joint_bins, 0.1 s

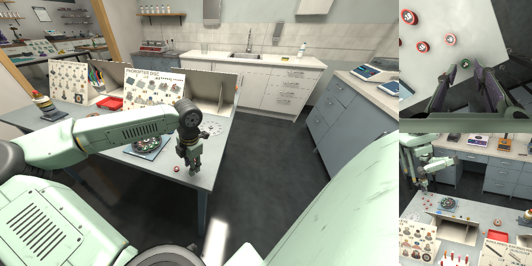R joints -34 108 77 130 68 88 -14, 511 -201 47, 0 0 -100, -99 -10 0, 38. Torso joints 613. Base. Head -34 40. Camera 226 -48 492, 63 -43 -64, -56 -83 0

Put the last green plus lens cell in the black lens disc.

128 127 131 129 131 126 127 81 128 128 128 128 128 128
